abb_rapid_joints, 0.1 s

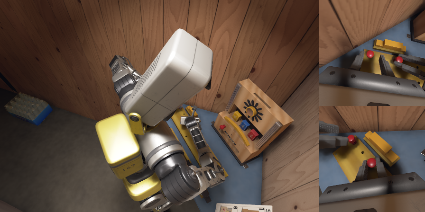R joints 39 2 -82 79 21 -46 -153, 393 182 24, 36 56 -74, 84 -54 0, 24. L joints 18 73 -66 124 -1 -47 -98, 380 291 61, 67 -4 -74, -5 -100 0, 44. Torso joints 474. Base. Camera -68 -329 1018, 27 55 -79, 89 -45 -1
T_ROB_R: MoveAbsJ [38.9,1.5,-82.5,79.2,21.2,-46.1,-153.4], vmax, fine, tool0;
T_ROB_R: g_MoveTo 24.0;
T_ROB_L: MoveAbsJ [18.2,73.3,-66.2,123.8,-0.9,-47.0,-97.9], vmax, fine, tool0;
T_ROB_L: g_MoveTo 44.0;
Set_torso [473.9];
Set_base [0.0,0.0,0.0];

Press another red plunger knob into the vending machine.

T_ROB_R: MoveAbsJ [39.6,1.8,-82.3,80.8,21.8,-47.7,-153.0], vmax, fine, tool0;
T_ROB_R: g_MoveTo 0.0;
T_ROB_L: MoveAbsJ [18.2,73.4,-66.2,123.9,-0.9,-47.0,-97.9], vmax, fine, tool0;
Set_base [0.2,0.0,0.0];
